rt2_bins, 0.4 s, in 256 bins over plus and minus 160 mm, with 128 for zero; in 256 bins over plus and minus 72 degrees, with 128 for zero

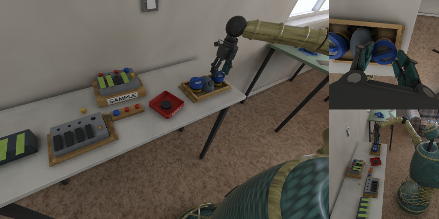R 679 -365 94, 1 0 -100, -21 -98 0, 61. Base. Camera 189 288 568, 58 -37 -73, -49 -87 5

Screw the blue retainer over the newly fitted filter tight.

0 128 128 128 127 128 208 115 128 128 128
